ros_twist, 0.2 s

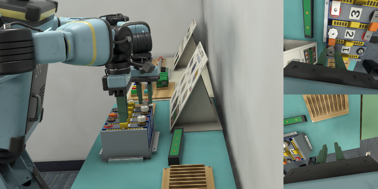R 376 -330 208, 0 -2 -100, -10 -99 2, 24. L 437 59 136, 0 0 -100, -97 22 0, 25. Base. Camera 440 -1474 572, -1 97 -26, 100 -1 -9

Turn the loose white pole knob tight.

right_twist: {linear: {x: 0.000, y: 0.000, z: 0.000}, angular: {x: 0.00, y: 0.00, z: 0.00}}
right_gripper: {position: 0.024}
left_twist: {linear: {x: 0.000, y: 0.000, z: 0.000}, angular: {x: 0.00, y: 0.00, z: -2.04}}
left_gripper: {position: 0.019}
cmd_vel: {linear: {x: 0.000, y: 0.000}, angular: {z: 0.00}}
